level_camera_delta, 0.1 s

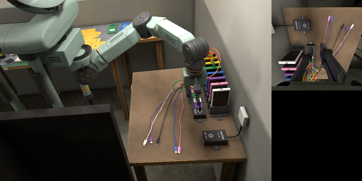R 142 691 698, 0 100 5, -100 0 5, 21. Base. Camera 1665, -10 66 75, 99 15 0

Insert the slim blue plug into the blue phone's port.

R472543477498500500500 B500500500
